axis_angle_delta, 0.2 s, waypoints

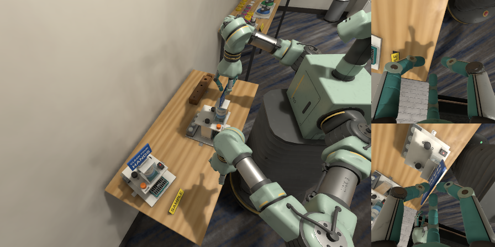R 412 -41 364, 4 2 -100, -93 36 -3, 15, tips 0 -16 146, 13 8 146, -13 8 146. L 423 272 199, 0 0 -100, -92 -40 0, 35, tips 0 26 146, 22 -13 146, -22 -13 146. Base. Camera 494 548 884, 11 -60 -79, -99 -9 -7

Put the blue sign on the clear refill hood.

right position: -0.1 -0.3 3.0; gripper: 1.8; thumb: 0.0 -0.4 0.0; index: 0.4 0.2 0.0; middle: -0.4 0.2 0.0
left position: 0.0 0.0 0.0; gripper: 3.6; index: 0.0 0.0 0.0; middle: 0.0 0.0 0.0
base: 0.0 0.0 0.0
